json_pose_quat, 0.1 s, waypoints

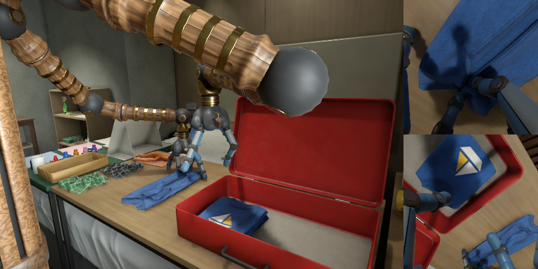R 462 -265 224, 0 0 -100, -9 100 0, 90, tips 0 -55 179, 146 0 158, 0 55 178, -146 0 157. L 697 87 22, 0 0 -100, -100 -6 0, 4, tips 0 8 179, 118 0 176, 0 -15 179, -118 0 176. Base. Camera -184 -768 502, 75 63 -23, 64 -77 -4
{"right": {"position": [0.462, -0.265, 0.224], "rotation": [0.000, -0.043, 0.999, 0.000], "gripper": 0.090, "thumb": [0.000, -0.055, 0.179], "index": [0.146, 0.000, 0.158], "middle": [0.000, 0.055, 0.178], "ring": [-0.146, 0.000, 0.157]}, "left": {"position": [0.697, 0.087, 0.022], "rotation": [0.001, -0.727, 0.687, -0.002], "gripper": 0.004, "thumb": [0.000, 0.008, 0.179], "index": [0.118, 0.000, 0.176], "middle": [0.000, -0.015, 0.179], "ring": [-0.118, 0.000, 0.176]}, "base": [0.000, 0.000, 0.000]}

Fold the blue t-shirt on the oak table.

{"right": {"rotation": [-0.002, -0.047, 0.999, 0.002], "index": [0.146, 0.000, 0.157], "ring": [-0.146, 0.000, 0.158]}, "left": {"position": [0.696, 0.088, 0.020], "rotation": [0.000, -0.727, 0.687, -0.001], "gripper": 0.000, "thumb": [0.000, -0.013, 0.165], "index": [0.116, 0.000, 0.177], "middle": [0.000, 0.014, 0.160], "ring": [-0.116, 0.000, 0.177]}}
